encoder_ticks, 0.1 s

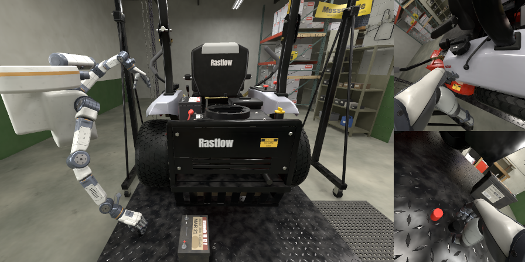R joints -33 25 5 46 -143 -19 -162, 108 -468 662, 11 -7 -99, 76 -63 13, 44, tips 15 18 124, 21 77 125, 4 77 125, -13 77 122, -28 79 109. L joints 131 15 -90 81 -86 92 -114, 459 -8 1356, 0 0 -100, -100 0 0, 96, tips 15 12 123, 21 -106 124, 4 -106 125, -13 -107 122, -28 -104 102. Torso joints 693. Camera -168 -1222 1476, 65 68 -33, 72 -69 -1
1674,2338,2101,2571,417,1829,209,44,15,18,124,21,77,125,4,77,125,-13,77,122,-28,79,109,3540,2219,1024,2965,1067,3091,748,96,15,12,123,21,-106,124,4,-106,125,-13,-107,122,-28,-104,102,693

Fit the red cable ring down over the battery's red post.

1558,2311,2221,2793,444,1961,132,51,15,13,124,21,80,125,4,79,125,-13,81,122,-28,83,109,3540,2219,1024,2965,1067,3091,748,96,15,12,123,21,-106,124,4,-106,125,-13,-107,122,-28,-104,102,693
